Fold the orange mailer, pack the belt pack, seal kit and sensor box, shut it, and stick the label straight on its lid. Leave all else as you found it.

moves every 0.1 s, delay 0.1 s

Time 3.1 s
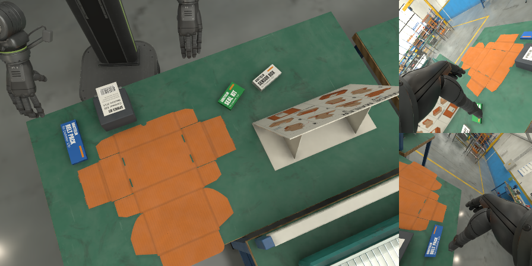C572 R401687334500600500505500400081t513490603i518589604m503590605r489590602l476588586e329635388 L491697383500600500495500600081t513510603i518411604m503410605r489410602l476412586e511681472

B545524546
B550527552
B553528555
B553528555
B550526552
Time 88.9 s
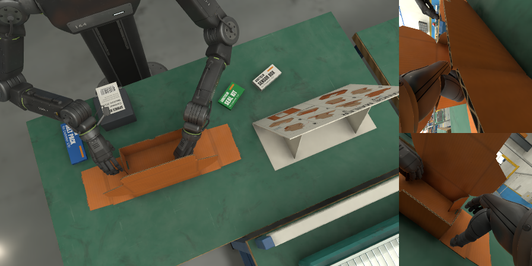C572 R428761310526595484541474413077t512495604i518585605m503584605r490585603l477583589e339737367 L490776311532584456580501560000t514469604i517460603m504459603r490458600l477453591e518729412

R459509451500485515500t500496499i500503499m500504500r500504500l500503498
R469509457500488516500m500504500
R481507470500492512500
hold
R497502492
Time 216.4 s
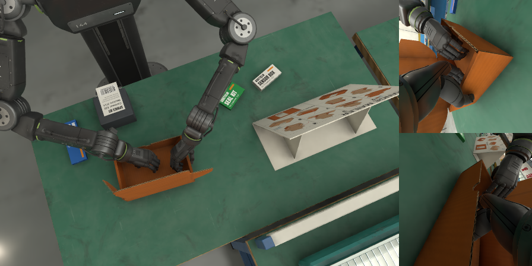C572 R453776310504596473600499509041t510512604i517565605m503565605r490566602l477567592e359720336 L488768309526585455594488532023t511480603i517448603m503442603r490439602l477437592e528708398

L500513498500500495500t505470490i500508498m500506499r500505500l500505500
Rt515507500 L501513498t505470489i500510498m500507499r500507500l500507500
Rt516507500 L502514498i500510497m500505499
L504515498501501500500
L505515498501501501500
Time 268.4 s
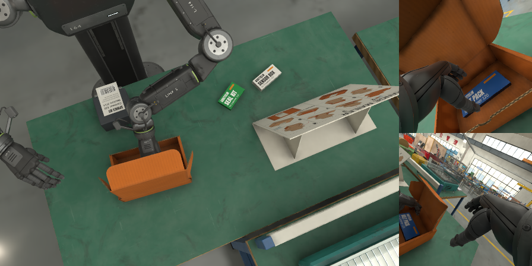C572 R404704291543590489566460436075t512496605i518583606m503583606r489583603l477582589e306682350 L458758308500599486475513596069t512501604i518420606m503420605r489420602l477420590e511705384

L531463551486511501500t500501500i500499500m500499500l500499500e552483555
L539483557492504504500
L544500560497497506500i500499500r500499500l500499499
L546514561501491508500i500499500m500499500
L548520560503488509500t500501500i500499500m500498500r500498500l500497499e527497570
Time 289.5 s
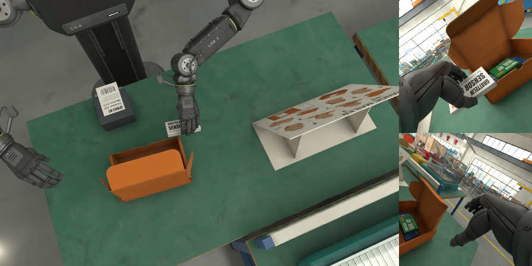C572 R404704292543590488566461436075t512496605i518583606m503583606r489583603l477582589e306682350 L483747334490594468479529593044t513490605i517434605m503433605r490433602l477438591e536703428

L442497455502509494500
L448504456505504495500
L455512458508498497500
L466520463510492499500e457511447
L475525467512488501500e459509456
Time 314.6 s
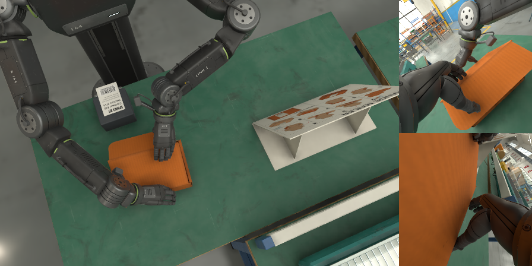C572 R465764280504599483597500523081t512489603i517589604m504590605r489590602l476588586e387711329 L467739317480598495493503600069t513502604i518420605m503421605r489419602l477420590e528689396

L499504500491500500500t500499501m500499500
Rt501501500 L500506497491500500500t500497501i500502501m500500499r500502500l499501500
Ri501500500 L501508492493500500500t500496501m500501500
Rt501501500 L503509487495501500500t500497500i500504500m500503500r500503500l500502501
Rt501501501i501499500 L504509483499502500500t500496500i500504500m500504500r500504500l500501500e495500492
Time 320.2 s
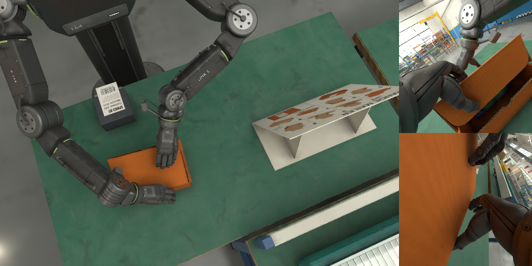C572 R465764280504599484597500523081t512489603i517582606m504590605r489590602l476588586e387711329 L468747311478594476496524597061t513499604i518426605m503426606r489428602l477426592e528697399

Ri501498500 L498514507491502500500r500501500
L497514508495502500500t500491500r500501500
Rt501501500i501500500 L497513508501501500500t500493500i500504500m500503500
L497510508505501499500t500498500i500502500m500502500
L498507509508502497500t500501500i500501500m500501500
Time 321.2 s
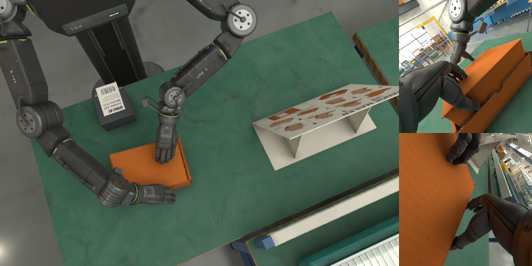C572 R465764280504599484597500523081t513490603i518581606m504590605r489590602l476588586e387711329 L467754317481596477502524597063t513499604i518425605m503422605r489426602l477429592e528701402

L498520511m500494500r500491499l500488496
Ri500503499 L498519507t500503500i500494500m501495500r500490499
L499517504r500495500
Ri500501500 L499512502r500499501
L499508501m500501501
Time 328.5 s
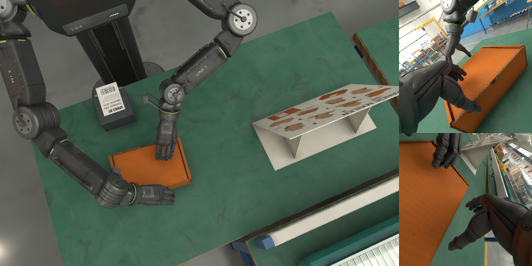C572 R465758279504599484597500523081t513490603i518588604m504589605r489589602l476588586e385708327 L467755321482595476502525597070t513503605i518418605m503423606r489418602l477417588e529702406

R456463513507515493500t500504501i500496501m500498500 L544452527491502501500t500500499i500504500m500501499r500504500l500502501
R448471518509518491500t500505501r500497500l500498501 L549457529490502501500t500503499i500499499m500501499l500502501e525468559
R444476520510520490500t500511502i500496501m500498500r500495500l501496502 L550460530490502501500t500497499i500502499m500503499r500504500l500503501
R443477521511521490500t500503500i500498500m500495500r500496500l500499501 L545465527491502500500t500503499i500500499m500500501r500502500
R442478521511521490500t500507501i500497501m500498500r500495500l500497502 L537471523492501500500m500499501
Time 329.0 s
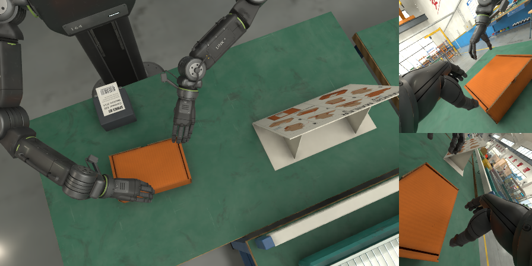C572 R449743283511599490599490503075t513497605i517583606m504586605r489584602l476584588e361709326 L483736330481592465504536593056t513493605i517424606m503425605r489423602l477421590e539690425

R443478521511521490500t500499499i500500499m500498500r500498500l500501499 L524481515495501500500
R443478521510521490500t500502499i500498499m500495500r500496500l500497501 L513490508
R443479521511520491500r500497500
R444480520510520491500t499502500i500496500m500495500r500496500l500497502
R450482518509518492500t500506500m500499500l500496502
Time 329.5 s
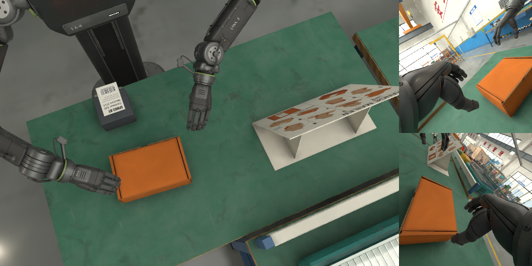C572 R428734291522597499594478473066t513502604i517580605m504579605r489579602l476581589e334708335 L493729335480589460505542590060t513497604i517424605m503424606r489424602l477423591e541684437

R459484515508515493500t500512500i500494500m500497500
R473489511t500502500i500499500m500499500
Rt500496500i500499500m500498500
Ri500501500
Rt500496500
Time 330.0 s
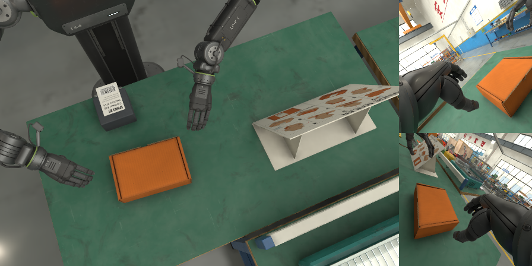C572 R414729296530595503585474455057t513507604i517575605m504576605r489576602l477577591e317701344 L493729336480589460505542591060t513497604i517424605m503424606r489424602l477423591e541684437

hold
hold
hold
hold
B499502497
B497507490
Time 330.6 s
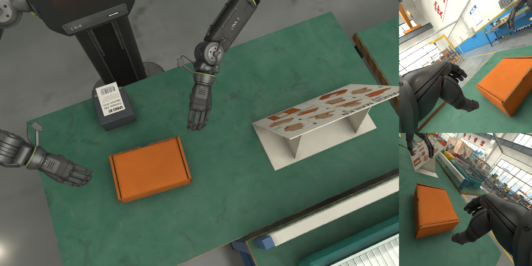C572 R413729296530595503585474454060t513503604i517576605m504576605r489576602l477577591e317700344 L493729335480589460505542591060t513497604i517424605m503424606r489424602l477423591e541684437

B493515478
B490524466
B486532455
B484539446
B482545438
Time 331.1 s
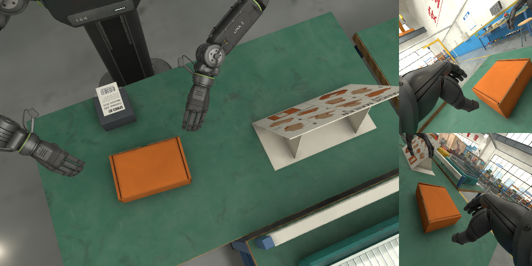C572 R406729306531595500579474445060t513503604i517576605m504576605r489576602l477577591e316700360 L490729336476589462516542589060t513497604i517424605m503424606r489424602l477423591e548684433

B481550431
B479554425
B478557421
B478558419
B478558420
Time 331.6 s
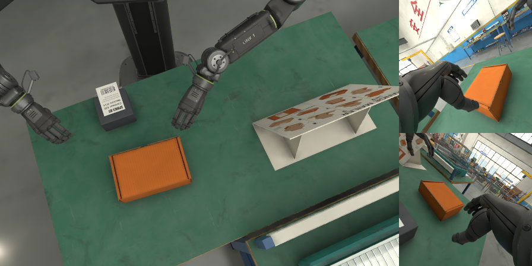C572 R395729331530595492562474426060t513503604i517576605m504576605r489576602l477577591e323701406 L484729337467589470539542582060t513497604i517424605m503424606r489424602l477423591e565684416

B479556422
B480554425
B481550430
B482545437
B484538446
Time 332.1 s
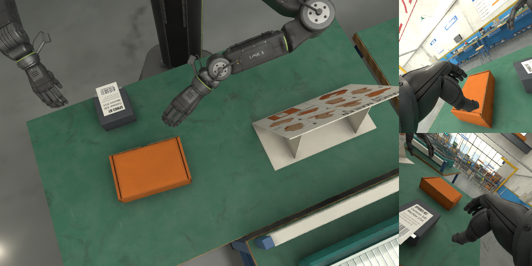C572 R391729356526595484542474413060t513503604i517576605m504576605r489576602l477577591e342701451 L479729340460589479558542570060t513497604i517424605m503424606r489424602l477423591e578684394

B487531456
B490523467
B493515478
B497507489
hold
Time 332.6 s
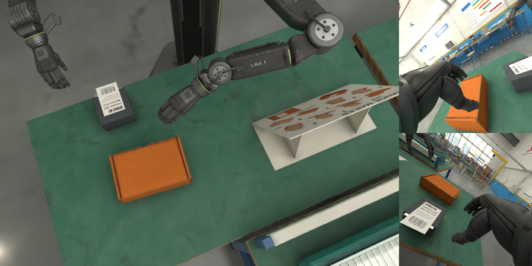C572 R392729372524595481528474407060t513503604i517576605m504576605r489576602l477577591e358701473 L477729343457589486568542560060t513497604i517424605m503424606r489424602l477423591e582684381

hold
hold
hold
hold
hold
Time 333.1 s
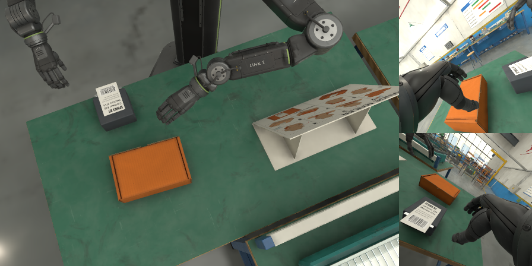C572 R391729372524595481528474407060t513503604i517576605m504576605r489576602l477577591e358700474 L476729343457589486568542560060t513497604i517424605m503424606r489424602l477423591e582684380

hold
hold
R511504509495499498500t500504500i500496500m500495500r500496500l500496501
R523509518489499497500t500505500i500498500m500499500r500494500l500495501
R534515529483498496500t501516499i500492500m500496500r500494500l500495501
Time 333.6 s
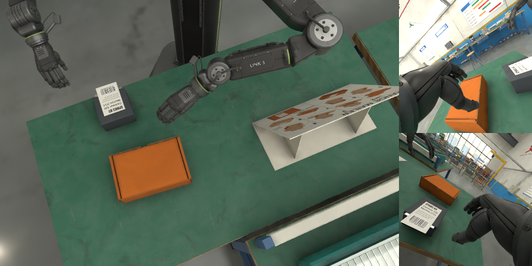C572 R393729372525595479528472408056t513505604i517574605m504573605r489574602l477575591e358700474 L476729342457589486568542560060t513497604i517424605m503424606r489424602l477423591e582684380

R538518537479499496500t500503500i500496500m500496500r500497500l500495500
R536518540478500498500t500504500i500492500m500490500r500495500l500495500
R532516541478500500500t499503500m500493500r500495500l500496500
R528513540479500502500t500504500i500495500m500495500r500494500l500496500
R524512540480500503500t500503500i500495500m500495500r500495500l500496500
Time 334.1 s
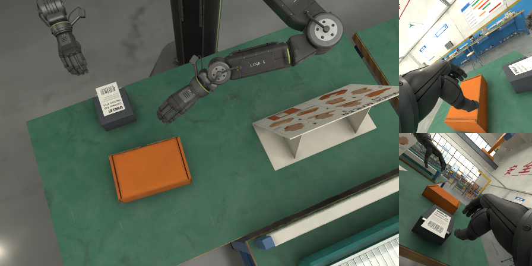C572 R405736385526585454526448419038t513515604i517565605m504565605r489566602l477567592e359698490 L476729343457589486568542560060t513497604i517424605m503424606r489424602l477423591e582684380

R516510534484502504500t500503500i500495500m500495500r500495500l500496500
R508507523t500504500i500496500m500496500r500495500l500496500
Rt500503500m500499500r500497500l500497500
R501502505t501511498i500493499m500497499
Rt500501500i500499500m500499500
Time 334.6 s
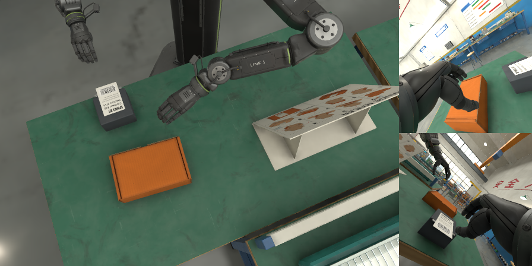C572 R410738394523577440527436428028t513519604i517559605m504559605r490559602l477562592e368706505 L476729343457589486568542560060t513497604i517424605m503424606r489424602l477423591e582684380

Ri500501500
hold
R501508500497500499500l500499500
R501523496491500497500
R502539493486500494500t500501500i500499500m500499500r500499500l500499500
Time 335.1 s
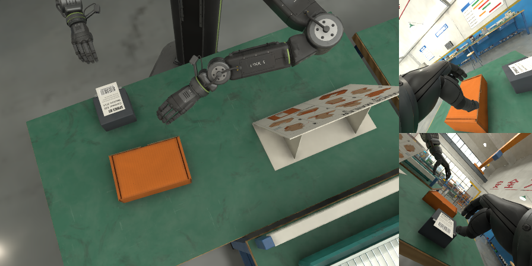C572 R410740394523576439527435429026t513520604i517558605m504558605r490559602l477561592e369706506 L476729343457589486568542560060t513497604i517424605m503424606r489424602l477423591e582684380

R503551490481500493500
R505552487481500493500t500502500r500498500l500499500
R508545483483500494500t500507498i500497499m500498499
R511532479487500495500t500502500i500499500m500499500l500499500
R512519475t500499500
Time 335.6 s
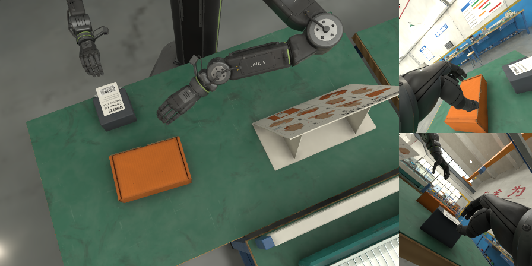C572 R412757388529557423520418446020t513524604i517556605m504557605r490557602l477560592e376720501 L476729343457589486568542560060t513497604i517424605m503424606r489424602l477423591e582684380

R512510474t500497501
R511504474
R509501479
R506500486
hold
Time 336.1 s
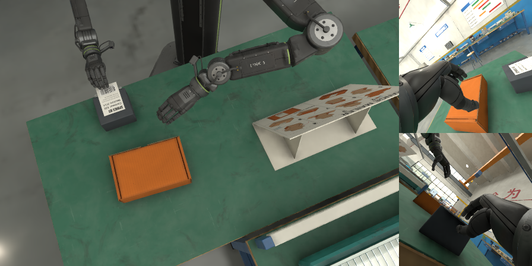C572 R416760379530553421519415450022t513522604i517557605m504557605r490557602l477559592e381730492 L476729343457589486568542560060t513497604i517424605m503424606r489424602l477423591e582684380

hold
Rt500505500i500495500m499495500r500495500l500495500
hold
Rt500505500i500495500m500495500r500495500l500495500
R500499501t500504500i500495500m500495500r500495500l500494500
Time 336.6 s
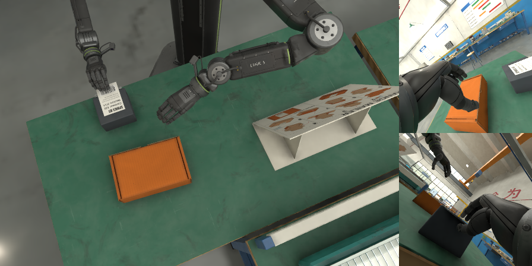C572 R416760377530553421519415450014t513526604i517552605m503552605r490553602l477555592e381731490 L476729343457589486568542560060t513497604i517424605m503424606r489424602l477423591e582684380

Rt500504500i500495500m500495500r500495500l500494500
Rt500504500i500495500m500495500r500494500l500494500
Rt500504500i500494500m500495500r500494500l500494500
Rt500504500i500499500m500499500r500495500l500495500
Rt500505500
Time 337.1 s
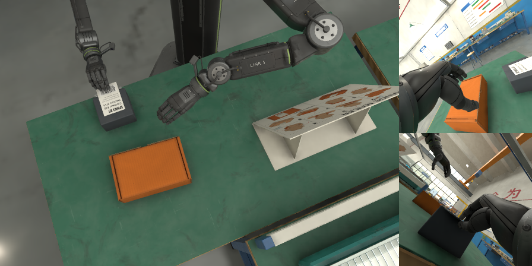C572 R416760377530553421519415450004t513531605i517546606m503547606r489545603l477546592e381731490 L476729343457589486568542560060t513497604i517424605m503424606r489424602l477423591e582684380

Rt500504499i500495499m500497499l500495500
Rt501509496i500491497m501495498r500497499
Rt501514494i499488496m501493497r501496498
Rt501515494r501496498
Rt501513495i499490496r501496498
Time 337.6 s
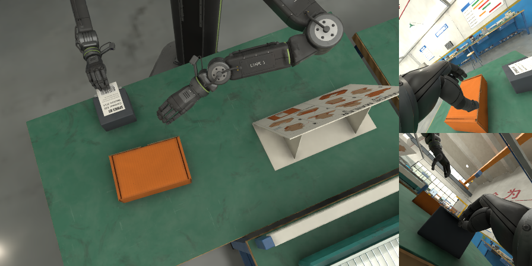C572 R416760377530553421519415451000t513533604i517545606m504546606r489544603l477540592e381731490 L476729343457589486568542560060t513497604i517424605m503424606r489424602l477423591e582684380

hold
hold
R499497504
R498493507
R496487511
R495482515
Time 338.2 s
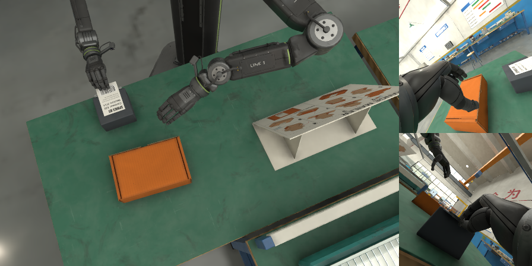C572 R416759377530553421519415451000t513534604i517545606m504546606r490544603l477540592e381730490 L476729342457589486568542560060t513497604i517424605m503424606r489424602l477423591e582684380

R494475519
R494471518
R495467514
R495462512
R496457512
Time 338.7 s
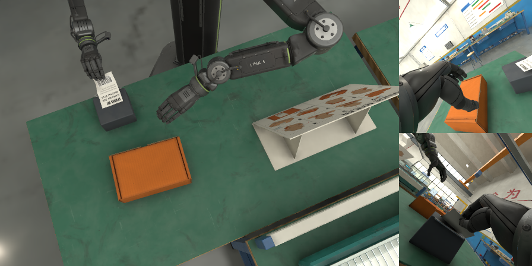C572 R414750383530553421519415450000t513536603i517544606m504544605r490540601l477540592e378725497 L476729343457589486568542560060t513497604i517424605m503424606r489424602l477423591e582684380

R496454513499499500500
R498465510i500490496m500497499r500501500
R499479506
R500491503
hold
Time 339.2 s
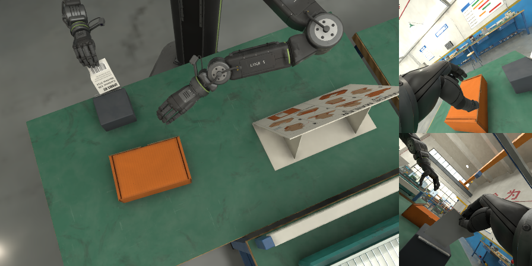C572 R413736387530553421519415450000t513535603i518543605m504544605r490541601l477540592e374717502 L476729343457589486568542560060t513497604i517424605m503424606r489424602l477423591e582684380

hold
hold
R509498484500501499500 L500504488502498497500t500496500i500504500m500502499r500503500l500504501
R517497466 L499509472505497495500t500495500i500503500m500501499r500507500l500506501
R525496447500502499500 L499515454507495492500t501484499i500508500m500504499
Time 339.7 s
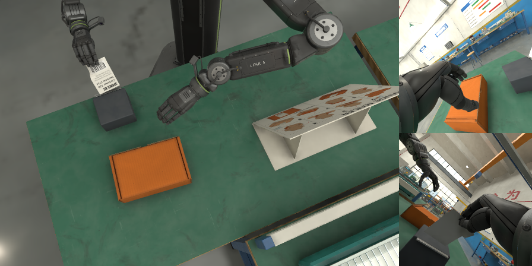C572 R413735387530553421519415450000t513535603i519543605m504544605r490541601l477540592e374718502 L476729342458590486568542560059t513496604i517425605m503425605r489424602l477424591e582684380

R530496437 L498518442509493490500t500496500i500504500m500504500l500505500
R534495432500501499500 L498520437510492488500t500494500i500508500m500509500r500507500l500509500
R536494431500501499500 L498520435510492487500t499495500i500512500m500512500r500511500l500512500e454484468
R537493430501501500500 L499520434510492487500t500490500i500512500m500512500r500512500l500512500
R537493430502502501500 L499519435510492487500t500497500i500505500m500504500r500505500l500505500
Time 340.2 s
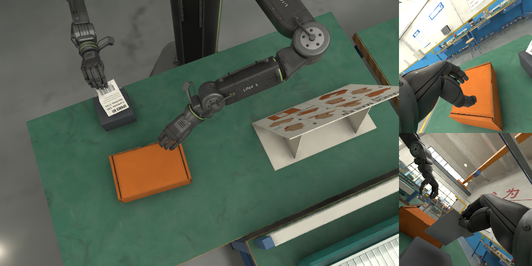C572 R424735364530553420516415450000t513535603i519543605m504544605r490541601l477540592e383734480 L476737321471595495567525570037t513485604i517437605m503435605r489436602l477437592e570681370

R537494430503502501500 L499517442509492489500t500498500i500505500m500504500r500505500l500505500
R537495430504502502500 L498514453507494491500t500498500i500505500m500504500r500504500l500505500
R537496430505502502500 L499508470504496494500r500505500
R537496431505502503500 L499504485t500496500i500505500m500504500r500505500l500505500
R537495431506502503500 L500501495t500496500i500505500m500504500r500505500
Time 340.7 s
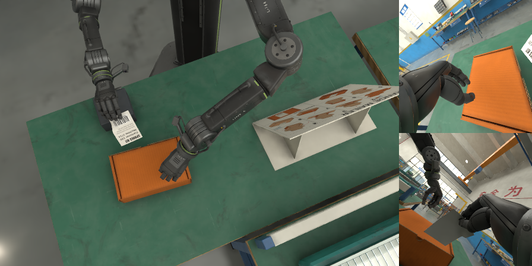C572 R437733336527556422516417446000t513535603i519543605m504544605r490541601l477540592e398741452 L476744300484599504563506577021t513479604i517447605m504444605r489446602l477447592e553679361

R536496433506502503500 Lt500496500m500504500r500505500
R532496439505502503500 Lt500496500m500504500
R527497450504502503500 Lt500496500m500504500
R518497467503502502500 Lt500496500m500504500
R510498483502501501500 Lt500497500m500501500
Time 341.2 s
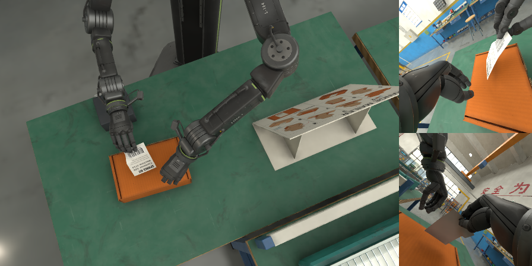C572 R450733311523562425518422440000t513535603i519543605m504544605r490541601l477540592e413735428 L476744298486599505562505578010t513473604i517452605m504450605r489452602l477450592e551679361

Lt500492497i500505498m500502499
Lt500499500i500501500m500501500
R500499501t502510496m500496498 Lt500495499i500502500m500501500
Lt501489496i500505498m500503499
Lt500501501i500498500m500500501
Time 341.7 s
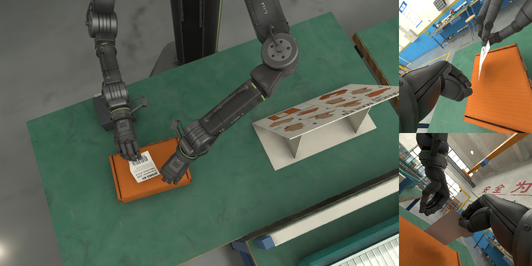C572 R453732306522564426518423439000t514535603i519543605m504544605r490541601l477540592e416732423 L476744299486599504562505578002t513468603i517454605m504452605r489452602l477450592e551679361

Li500497501m500499501
R499498502 L499498502
R498498502 L499498503
hold
hold
